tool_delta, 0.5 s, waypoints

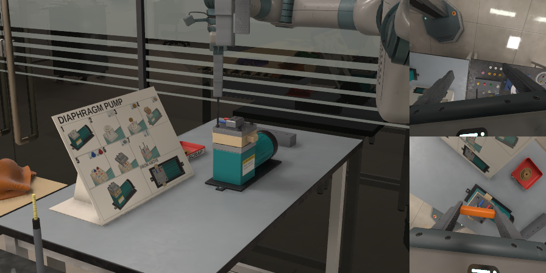R 39 354 1602, 0 100 0, 4 0 100, 79. L 46 108 903, 0 100 0, -25 0 -97, 128. Base. Camera 640, 0 30 96, 100 0 0

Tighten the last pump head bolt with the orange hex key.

R501501500501500354490 L500500500 B500500500
